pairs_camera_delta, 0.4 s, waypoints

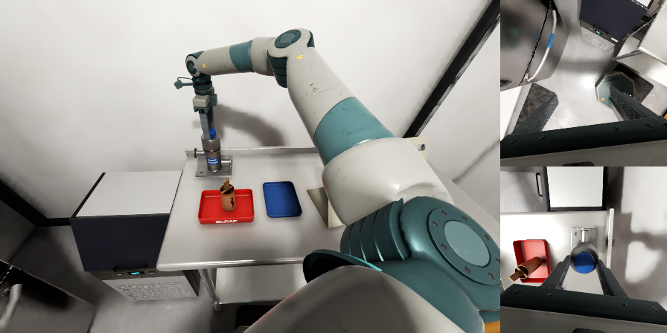R -171 -147 819, -1 74 67, 10 -67 74, 63. L -478 291 175, -6 71 70, 79 -40 47, 128. Base. Head -40 44. Camera 1595, 2 -74 -68

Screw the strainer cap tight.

R: position x=+1 y=-1 z=+1 rotation rx=+1.1 ry=-40.1 rz=-36.8 | L: position x=-1 y=-1 z=+0 rotation rx=+0.0 ry=-0.1 rz=+0.0 | base forward=+0 left=+0 turn_left=+0.0
